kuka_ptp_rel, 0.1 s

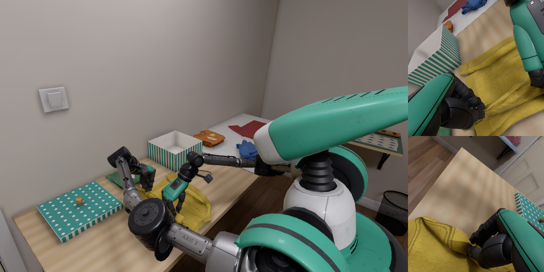R joints 74 26 -62 95 77 -69 -21, 516 42 31, 0 1 -100, 18 98 1, 1, tips 15 36 125, 21 52 126, 4 52 127, -13 48 123, -28 49 109. L joints 94 12 -68 39 101 -76 -62, 676 39 64, 0 -1 -100, -11 99 -1, 0, tips 15 -39 125, 21 -51 126, 4 -48 126, -12 -47 122, -28 -48 109. Torso joints 153. Base. Camera 52 498 648, 55 -73 -41, -79 -61 5

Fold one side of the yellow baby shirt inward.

R: GRIP(0.0)
